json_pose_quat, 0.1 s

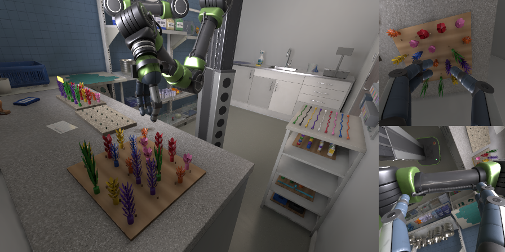R 259 -223 1550, 0 0 -100, 100 0 0, 126, tips 0 -75 146, 12 74 147, -12 74 147. L 473 541 1125, 0 0 -100, -14 99 0, 34, tips 0 26 146, 12 -25 146, -12 -25 146. Base. Camera 587 1004 1324, -42 -79 -45, -90 44 6
{"right": {"position": [0.259, -0.223, 1.550], "rotation": [0.001, -0.707, -0.707, 0.000], "gripper": 0.126, "thumb": [0.000, -0.075, 0.146], "index": [0.012, 0.074, 0.147], "middle": [-0.012, 0.074, 0.147]}, "left": {"position": [0.473, 0.541, 1.125], "rotation": [0.001, 0.070, -0.998, -0.002], "gripper": 0.034, "thumb": [0.000, 0.026, 0.146], "index": [0.012, -0.025, 0.146], "middle": [-0.012, -0.025, 0.146]}, "base": [0.000, 0.000, 0.000]}

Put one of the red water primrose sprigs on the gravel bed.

{"right": {"position": [0.258, -0.222, 1.550], "rotation": [0.000, -0.707, -0.707, 0.001]}, "left": {"position": [0.473, 0.542, 1.125], "rotation": [0.000, 0.070, -0.998, -0.001]}, "base": [0.004, -0.001, -0.026]}
